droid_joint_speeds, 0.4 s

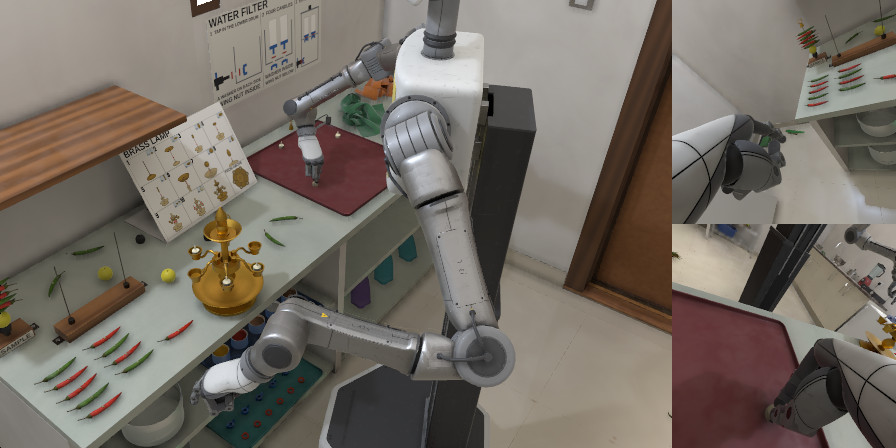R joints 27 63 -58 67 114 -73 -126, 421 -517 34, 0 0 -100, -44 90 0, 0, tips 17 40 135, 18 55 135, 7 47 72, -11 44 64. L joints -31 39 20 126 39 -63 12, 344 561 204, 0 0 -100, -99 -17 0, 0, tips 27 -85 102, 31 -119 131, 6 -43 70, -11 -41 64. Torso joints 914. Base. Camera 26 1246 1189, 14 -79 -60, -98 -20 2

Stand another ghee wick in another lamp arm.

[0.00, 0.00, 0.00, 0.01, 0.00, 0.01, 0.01, 1.00, 0.000, 0.000, 0.000, 0.000, 0.000, 0.000, 0.000, 0.000, 0.000, 0.000, 0.000, 0.000, 0.00, 0.00, 0.00, 0.00, 0.00, 0.00, 0.00, 1.00, 0.000, 0.000, 0.000, 0.000, 0.000, 0.000, 0.000, 0.000, 0.000, 0.000, 0.000, 0.000, 0.000, 0.000, 0.000, 0.000]
